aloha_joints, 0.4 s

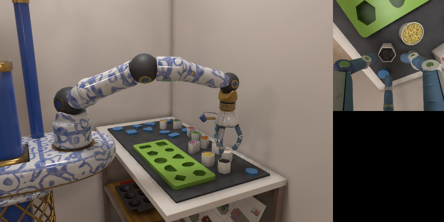R joints -127 -62 -124 66 -50 74 -34, 585 -266 112, 0 0 -100, 84 54 0, 56, tips 0 -36 146, 31 18 147, -31 18 147. Torso joints 581. Base. Camera -84 -1091 542, 43 86 -27, 89 -45 0
[-2.213, -1.090, -2.172, 1.153, -0.864, 1.299, -0.593, 0.39, 0.000, -0.036, 0.146, 0.031, 0.018, 0.147, -0.031, 0.018, 0.147, 0.581, 0.000, 0.000, 0.000]

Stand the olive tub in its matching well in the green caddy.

[-2.212, -1.095, -2.175, 1.161, -0.871, 1.285, -0.589, 0.39, 0.000, -0.037, 0.146, 0.031, 0.018, 0.147, -0.031, 0.018, 0.147, 0.581, 0.000, 0.000, 0.000]
